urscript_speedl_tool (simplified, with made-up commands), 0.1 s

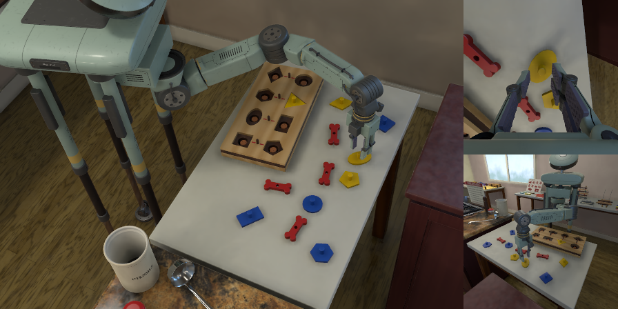R 246 1445 1162, 0 100 0, 69 0 -73, 35. Base. Camera 1501, -8 78 63, 99 10 0

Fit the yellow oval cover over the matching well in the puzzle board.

speedl(in_tool([0.001, 0.005, 0.044, 0.00, 0.00, 0.00]), a=5)
rq_move(180)
set_base([0.000, 0.000, 0.00])
